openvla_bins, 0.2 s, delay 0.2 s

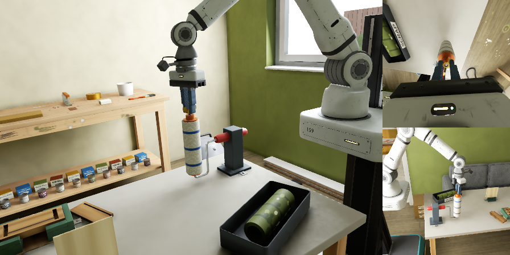R -6 -58 894, 7 95 29, -74 -14 65, 16. Base. Camera 467, -8 -95 -29

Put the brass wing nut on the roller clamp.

128 128 128 128 128 128 96 128 128 128
